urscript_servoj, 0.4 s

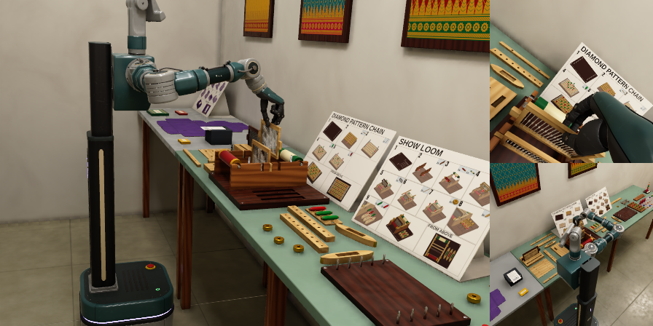R joints 102 92 -91 108 83 -64 16, 482 -423 1036, 1 1 -100, 100 2 1, 4, tips 15 38 125, 24 56 125, 6 56 126, -10 43 56, -22 42 51. Torso joints 671. Base. Camera -195 -2113 1348, 32 92 -25, 95 -32 5
servoj([1.7837, 1.6093, -1.5943, 1.8866, 1.4499, -1.1166, 0.2824])
rq_move(245)
set_thumb([0.015, 0.038, 0.125])
set_index([0.024, 0.056, 0.125])
set_middle([0.006, 0.056, 0.126])
set_ring([-0.010, 0.043, 0.056])
set_little([-0.022, 0.042, 0.051])
set_torso([0.671])
set_base([0.000, 0.000, 0.0000])

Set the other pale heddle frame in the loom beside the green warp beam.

servoj([1.7565, 1.6263, -1.6135, 1.9030, 1.4297, -1.0573, 0.2876])
rq_move(255)
set_thumb([0.015, 0.048, 0.121])
set_index([0.023, 0.051, 0.124])
set_middle([0.006, 0.050, 0.123])
set_ring([-0.010, 0.044, 0.055])
set_little([-0.021, 0.041, 0.051])
